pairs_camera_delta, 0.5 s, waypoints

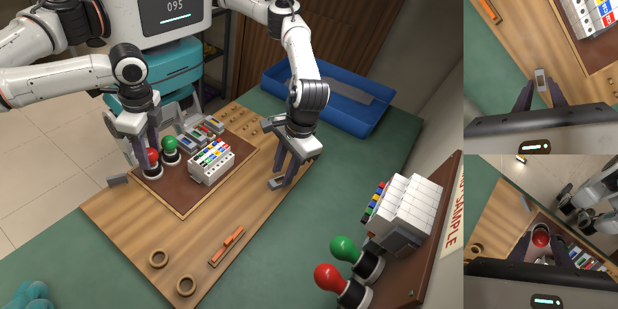R -213 4 681, -8 67 74, 19 -71 67, 52. L 138 55 715, -8 68 73, -44 -68 58, 38. Base. Camera 613, 8 -67 -74

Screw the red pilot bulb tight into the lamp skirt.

R: position x=+0 y=+0 z=+0 rotation rx=+0.3 ry=-2.8 rz=-3.1 grip=-10 | base forward=+0 left=+0 turn_left=+0.0
